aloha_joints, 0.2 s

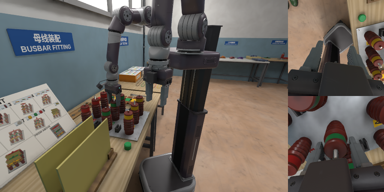R joints -26 61 24 83 0 13 164, 413 -16 982, 0 0 -100, -67 74 0, 56. L joints 33 18 33 125 -4 3 4, 271 327 1136, 1 1 -100, 56 -83 0, 56. Torso joints 983. Base. Camera 450 766 1351, -26 -88 -39, -96 28 1
[0.577, 0.318, 0.580, 2.182, -0.062, 0.048, 0.074, 0.60, -0.456, 1.063, 0.416, 1.447, -0.008, 0.220, 2.864, 0.60, 0.983, 0.000, 0.000, 0.000]

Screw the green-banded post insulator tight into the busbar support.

[0.577, 0.318, 0.580, 2.182, -0.062, 0.048, 0.073, 0.60, -0.451, 1.065, 0.415, 1.443, 0.018, 0.224, 2.425, 0.60, 0.983, 0.000, 0.000, 0.000]
